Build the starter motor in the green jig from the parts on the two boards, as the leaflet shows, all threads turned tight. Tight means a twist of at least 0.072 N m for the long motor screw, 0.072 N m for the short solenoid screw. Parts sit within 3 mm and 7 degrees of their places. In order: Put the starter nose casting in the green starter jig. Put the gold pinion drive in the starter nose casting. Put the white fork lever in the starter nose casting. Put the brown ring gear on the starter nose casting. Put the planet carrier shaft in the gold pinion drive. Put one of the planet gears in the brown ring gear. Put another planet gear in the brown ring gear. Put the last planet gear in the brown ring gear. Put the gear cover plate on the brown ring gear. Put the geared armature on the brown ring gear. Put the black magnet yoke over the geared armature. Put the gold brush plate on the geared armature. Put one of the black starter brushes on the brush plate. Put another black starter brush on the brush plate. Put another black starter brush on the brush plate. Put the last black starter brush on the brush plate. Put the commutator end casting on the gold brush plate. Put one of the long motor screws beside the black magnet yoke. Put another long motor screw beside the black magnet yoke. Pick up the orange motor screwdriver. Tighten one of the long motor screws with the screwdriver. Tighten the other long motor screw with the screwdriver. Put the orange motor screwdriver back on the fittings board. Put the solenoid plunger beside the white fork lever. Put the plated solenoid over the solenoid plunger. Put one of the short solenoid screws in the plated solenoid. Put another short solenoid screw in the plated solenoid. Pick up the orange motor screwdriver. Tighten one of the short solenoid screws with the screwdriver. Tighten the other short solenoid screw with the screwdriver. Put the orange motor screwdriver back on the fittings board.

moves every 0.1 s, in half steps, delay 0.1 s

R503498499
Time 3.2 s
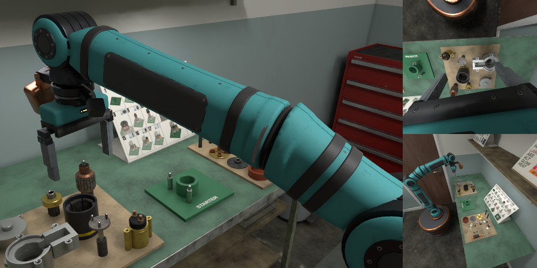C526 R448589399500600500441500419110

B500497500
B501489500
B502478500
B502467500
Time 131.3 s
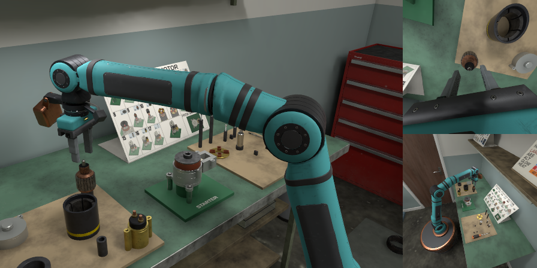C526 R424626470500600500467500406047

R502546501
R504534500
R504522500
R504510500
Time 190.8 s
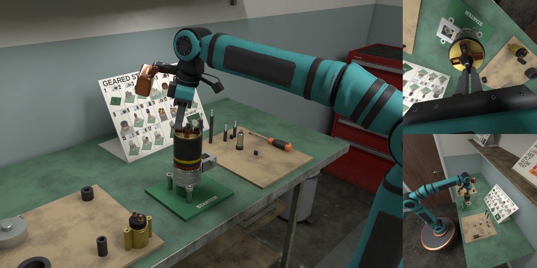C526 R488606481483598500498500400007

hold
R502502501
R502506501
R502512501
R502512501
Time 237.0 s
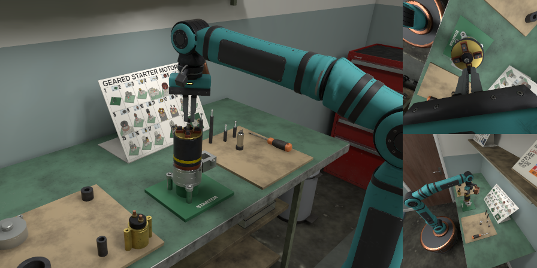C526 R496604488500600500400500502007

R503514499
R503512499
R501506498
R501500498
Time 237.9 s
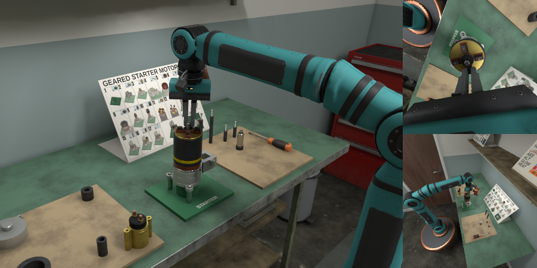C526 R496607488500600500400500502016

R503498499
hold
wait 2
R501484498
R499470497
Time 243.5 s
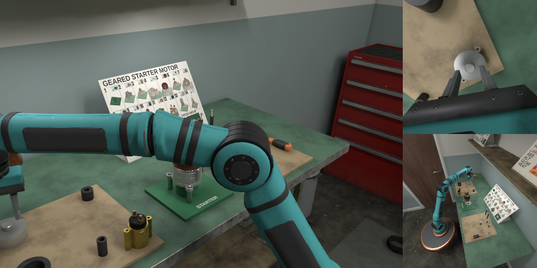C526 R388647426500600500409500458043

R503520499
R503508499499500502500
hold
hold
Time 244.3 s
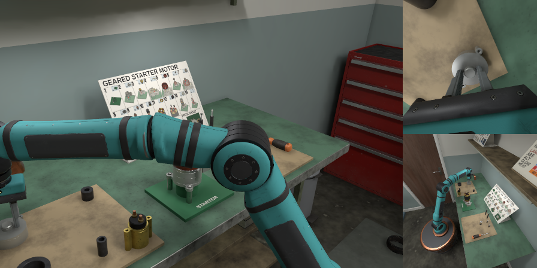C526 R388652426500600500409500458025

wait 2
R504484500500498500500
R510468503500496500500
R532448516500488500500
R559434530500480500500
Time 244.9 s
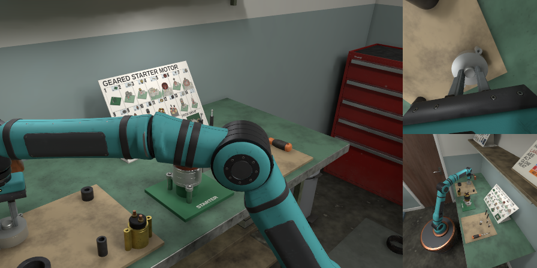C526 R388650427500600500410500457025

R582428541499476502500
R596430546499474502500
R603432550500472500500
R603432553501472498500
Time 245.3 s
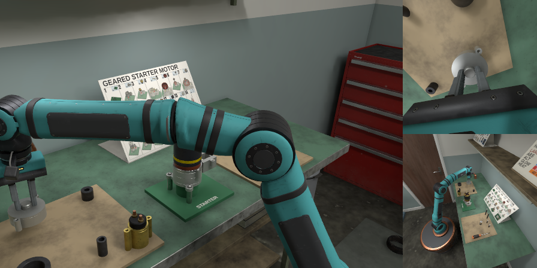C526 R401638433500600499417499444025

R604434551503472499500
R603434553502474501500
R604434551500474500500
R603432553500474500500
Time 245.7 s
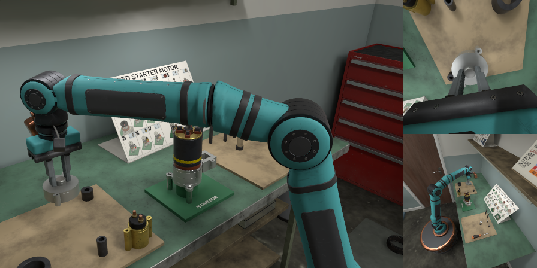C526 R420627443500600500428500430025

R604434551500472500500
R604432551500474500500
R604432551500476500500
R603434553501480498500
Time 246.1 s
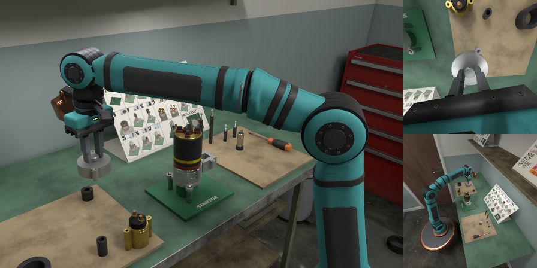C526 R439615453499600499442499419025

R603434553501482498500
R603434553501482498500
R604434551500482500500
R604434551500482500500
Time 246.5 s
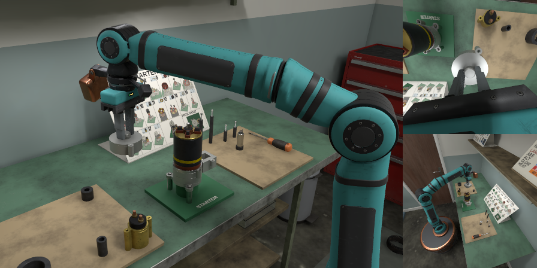C526 R458603462500600499453499412025

R604434551500482500500
R602434552503482499500
R603442553503480499500
R603454550501478498500
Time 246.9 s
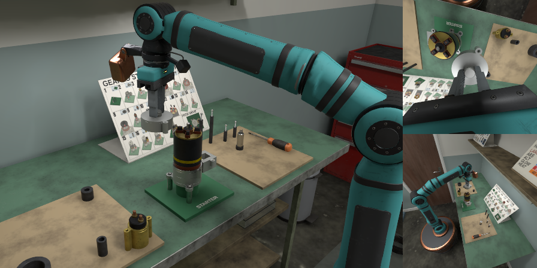C526 R477591472499600499464499407025

R586484543500478500500
R565514531501482498500
R538532519501486498500
R518532508
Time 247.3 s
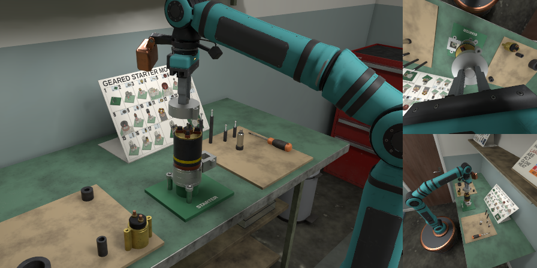C526 R494587480499600499477499403025

R506520501500496500500
hold
hold
hold
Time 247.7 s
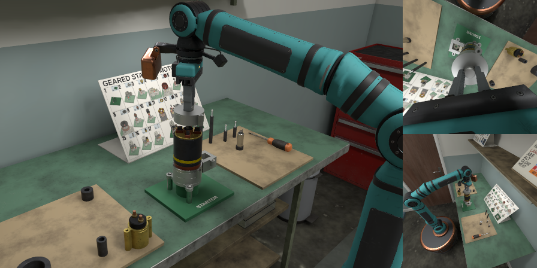C526 R496592482500600500480500402025

hold
hold
R501498498
hold
R502498497
R502498497
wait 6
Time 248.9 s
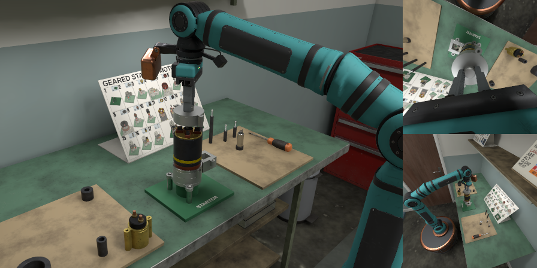C526 R496592481500600500480500402025

hold
R501506498
R501516498502500501500
R501530498
R502536497
R502534497
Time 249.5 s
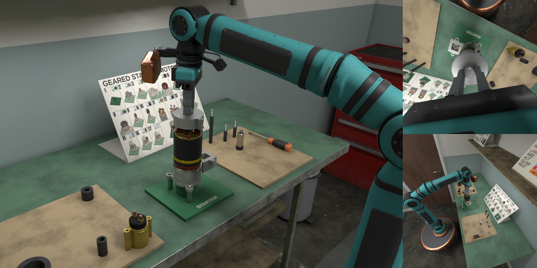C526 R496595481500600500480500402025

R501526498
R501518498
R503516499
hold
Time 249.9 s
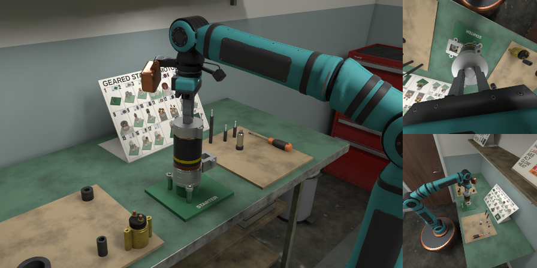C526 R495601481500600500480500402025

R503500499
hold
hold
R501498498500500500512
hold
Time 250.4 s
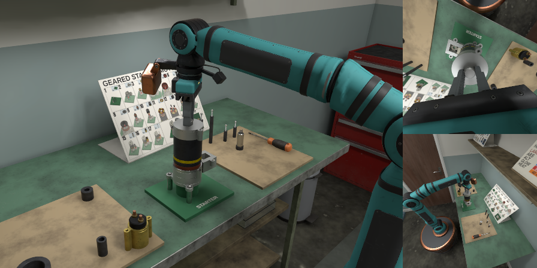C526 R496602481500600500480500402025

hold
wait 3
R503486499
R502474501500502500500
R504460509500506500500
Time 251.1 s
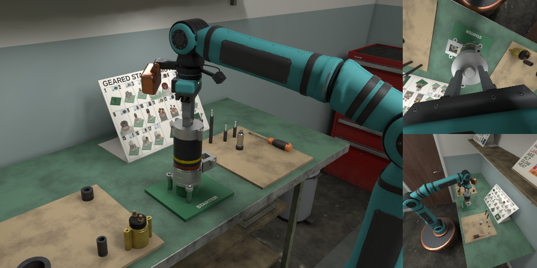C526 R496602481500600500480500402037

R506456522500514500500
R511470547500524500500
R517492573500532500500
R519514593500534500500
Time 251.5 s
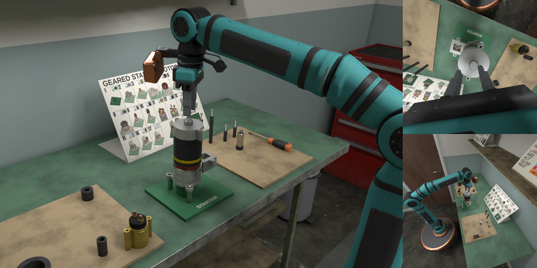C526 R496595485500600500472500404037

R522528604500534500500
R524534609500532500500
R523536611501532498513
R524536609503532499500
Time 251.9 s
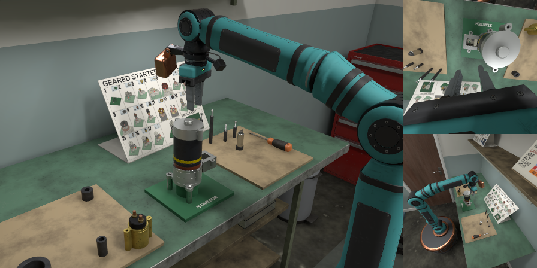C526 R500600504499600499452499412037

R524538609503532499500
R524538609502532501500
R524538609500532500500
R523538611501532498500
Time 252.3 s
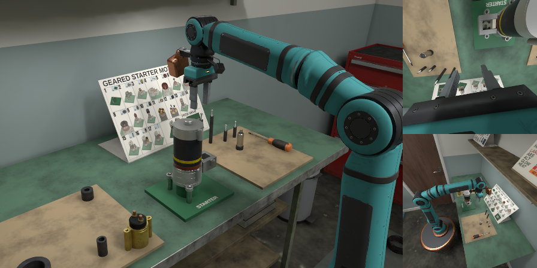C526 R504607525499600500435499424050

R521536607503532499500
R517534594503530499500
R510528577503526499500
R500522557501516498500
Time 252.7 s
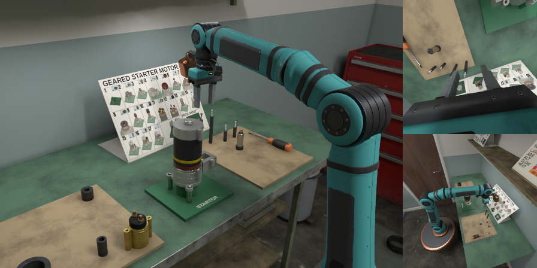C526 R507614545499600500420499439050

R491514541500508500500
R487512527
R486508517
R491504509
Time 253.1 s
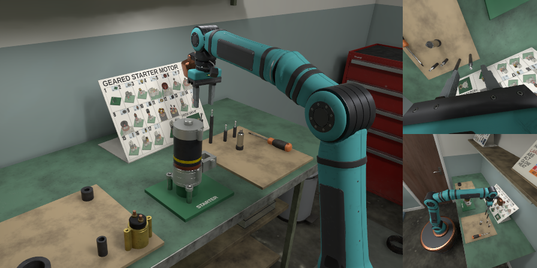C526 R507618554500600499416499446050

R495500502
hold
hold
hold
hold
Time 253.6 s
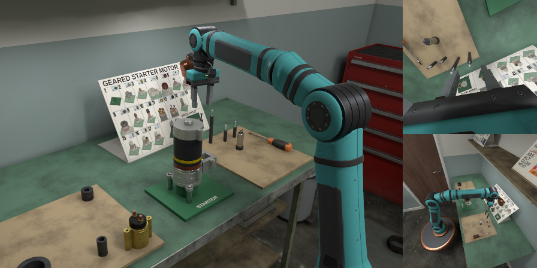C526 R505619555500600500416499446050

hold
R500496496
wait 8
R501506498503500499473
R501516498
R501530498
R501538498
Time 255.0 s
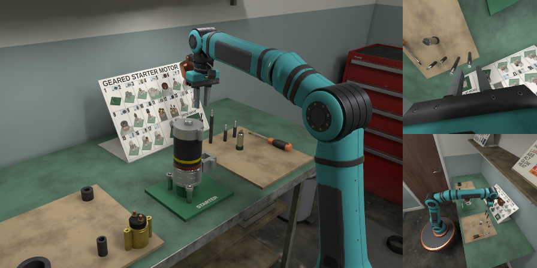C526 R505620555500600500416500446023

R502536497
R501524498
R502512497
hold
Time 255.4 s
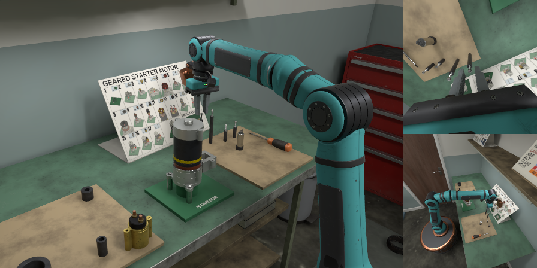C526 R505627555500600501416500446023

hold
R499496497500500500477
hold
hold
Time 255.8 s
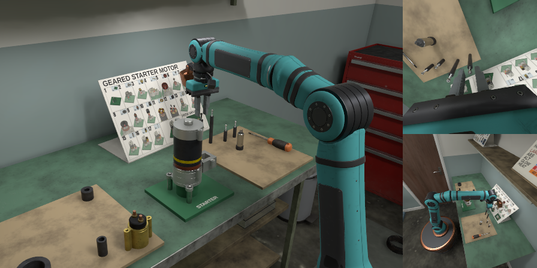C526 R505627555500600501416500446022

hold
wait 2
R501484498
R501468498
R500442496
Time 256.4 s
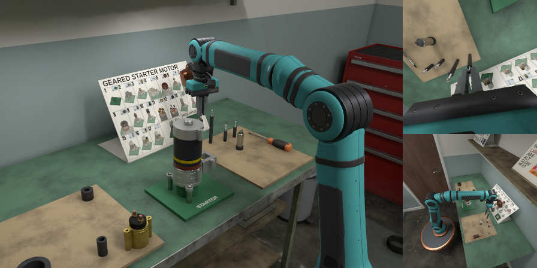C526 R505627556500600500416500446008

R500422496
R500404496
R501400498
R501408498
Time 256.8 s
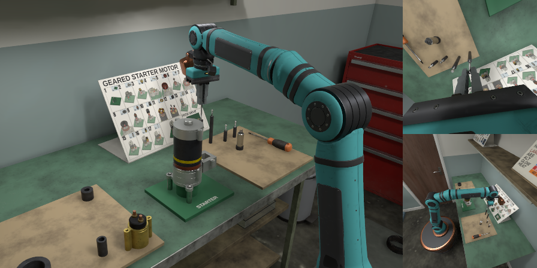C526 R505614555500600501416500446008

R500422496
R502442497
R506458494
R517468486500498500500
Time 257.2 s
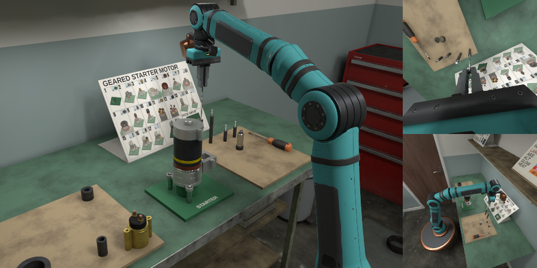C526 R505599555500600501416500446008

R529466473
R539462442500494500500
R539460414500492500500
R535462391500490500500
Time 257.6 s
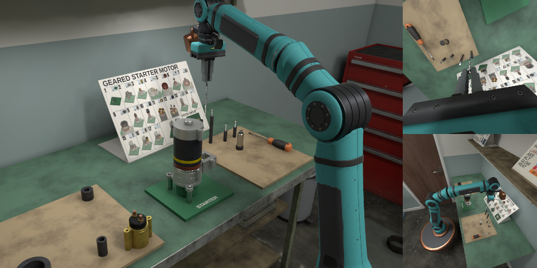C526 R510593551500600500417500444008

R531466382500492500500
R527468380500492500500
R526466379500492500500
R523464380500492500500
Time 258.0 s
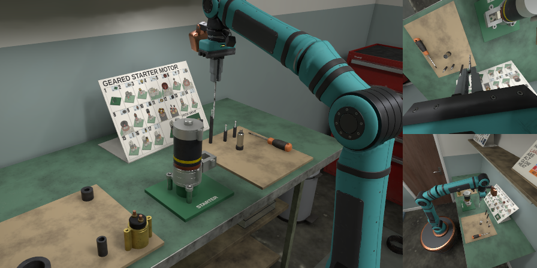C526 R516587530500600501420500440008

R518464380500490500500
R511462381500490500500
R502458380498488499500
R490454382498484499500
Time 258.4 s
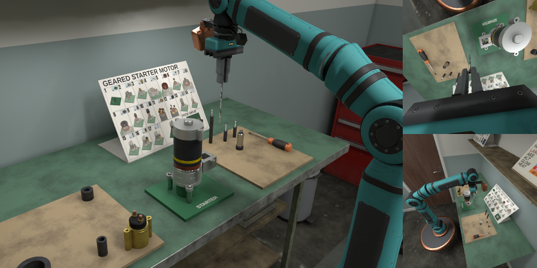C526 R519581508500600501424501435008

R476452386498478499500
R459448397499476502500
R445446405499474502500
R437450419497474501500
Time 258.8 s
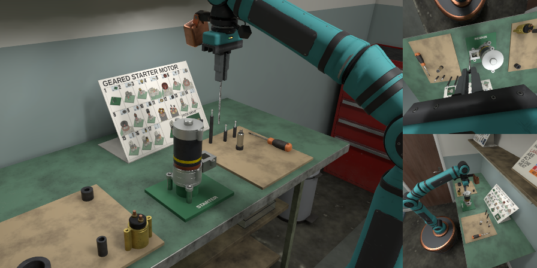C526 R516572487501600501433501426008

R440458430498474499500
R455474450497480501500
R473490467499488502500
R488498484
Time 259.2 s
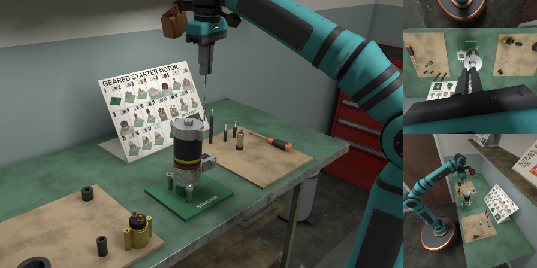C526 R505565474501600501446501416008

hold
hold
hold
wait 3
R503498502
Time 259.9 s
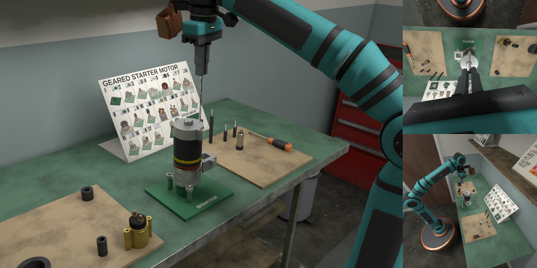C526 R503565472500600501447501415008

hold
hold
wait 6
R504504497498498499500
R505510498
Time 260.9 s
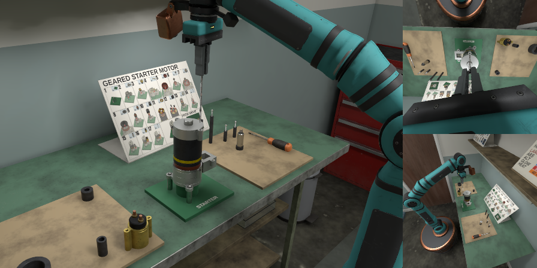C526 R503565472500600501447501415008

R505518498
R504524497
R504522497
R501520498
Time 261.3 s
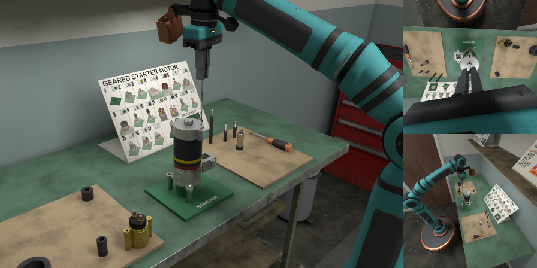C526 R504568472500600500448500415008

R501514498
R501512498
R503506499
hold
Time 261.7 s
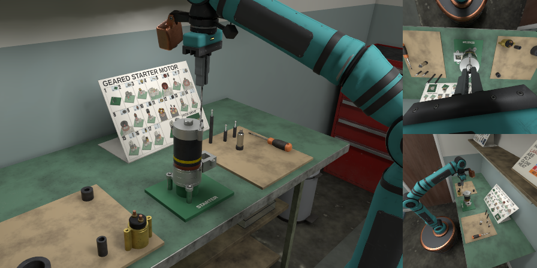C526 R504572472500600500448500415008

hold
hold
R501510498
R501524498
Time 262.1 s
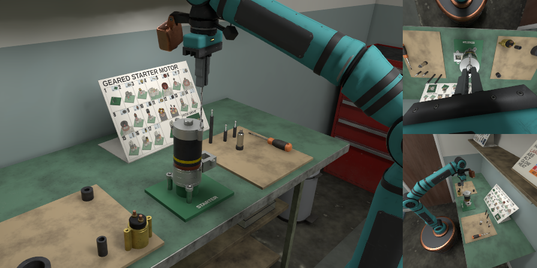C526 R504572472500600500448500415008

R503540499
R503550499
R504556497
R502556497
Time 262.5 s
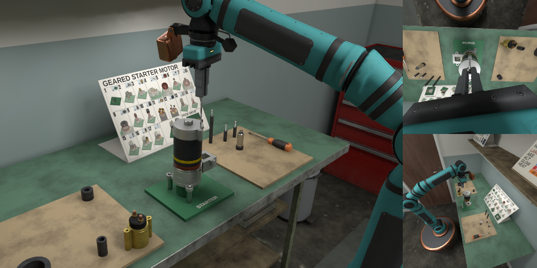C526 R504580472501600500448500415008

R501556498
R503556499
R503558499
R504556497
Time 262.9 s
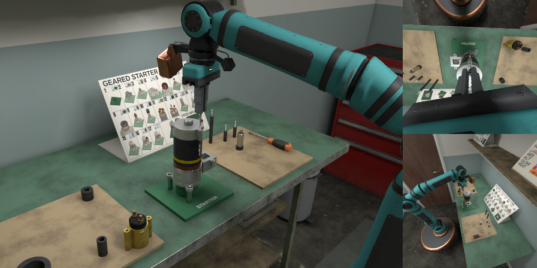C526 R504592472501600500448500415008

R501550498
R501542498
R501530498
R503520499
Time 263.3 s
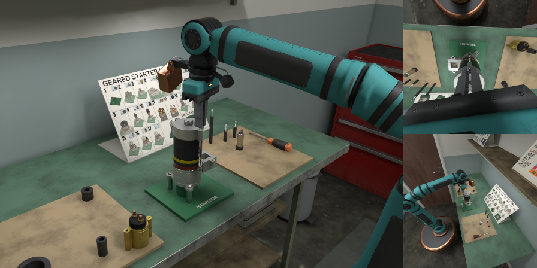C526 R504601472500600500448500415008

R503508499
hold
hold
R503500499498500499510
R503500499498500499509
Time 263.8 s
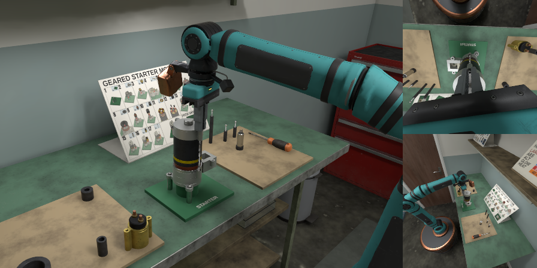C526 R504603472500600500448500415008

R503500499500500500500
hold
hold
hold
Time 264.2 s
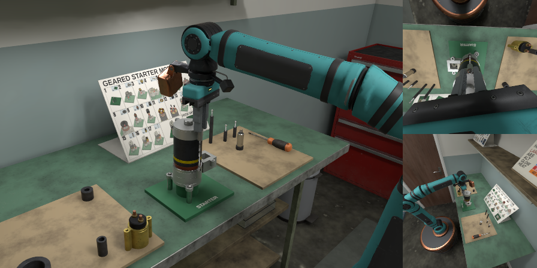C526 R504603472500600500448500415017

R501498498
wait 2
R501486498
R502472501
R503454511
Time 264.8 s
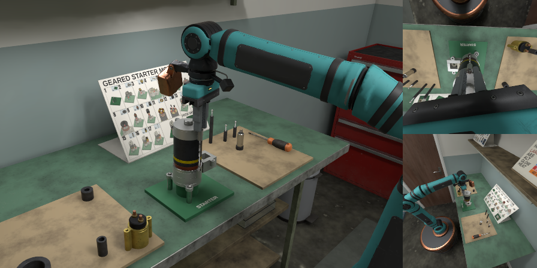C526 R504602472500600500448500415017

R508446527500502500500
R512458557500510500500
R518480583500518500500
R520508605500524500500
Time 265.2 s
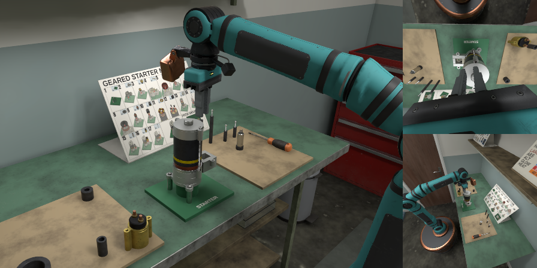C526 R505594479500600500445500417017

R520524612500526500533
R521534615500526500500
R523536616501524498500
R524538614503522499500
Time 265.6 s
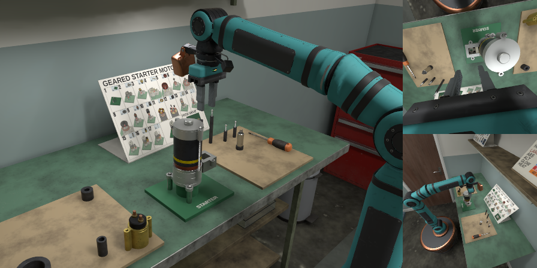C526 R508598500500600499432499427048

R523538616503522499500
R523536616503520499500
R521536615503518499500
R521538615503516499500
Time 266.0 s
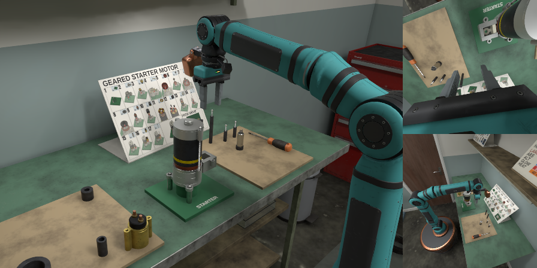C526 R512606522500600499422499437050

R522538613502516501500
R521538615500516500500
R522536613501514498500
R517534605503514499500
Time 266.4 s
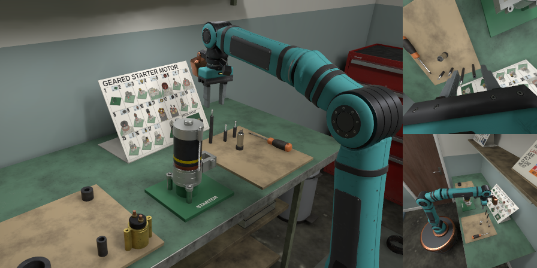C526 R516613544500600499416499445050

R512528594503512499500
R503520573502510501500
R494512552
R487506532
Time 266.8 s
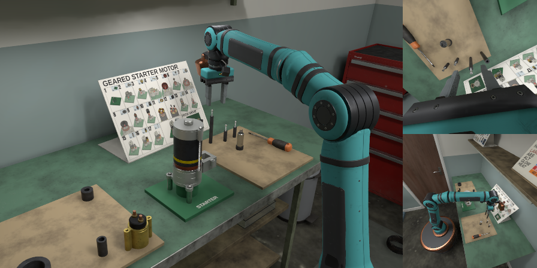C526 R518618561500600499412499452050

R484500521
R487498511
R494498503
hold
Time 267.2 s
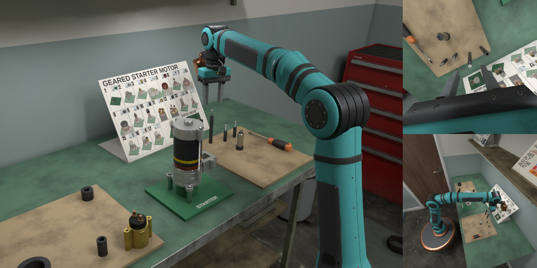C526 R515619565500600500412500452050

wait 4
R500496496
R498496495
hold
hold
